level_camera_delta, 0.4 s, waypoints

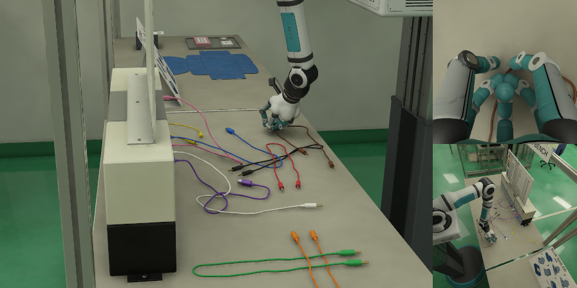R 190 702 2044, -30 83 47, 86 45 -25, 20, tips 0 -25 147, 23 -7 147, 3 7 142, 13 -17 93, -9 -1 143. Base. Camera 716, 0 35 94, 100 0 0

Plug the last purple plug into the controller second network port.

R467499535501492500499t500500500i500500500m499499499r500500500l502502499
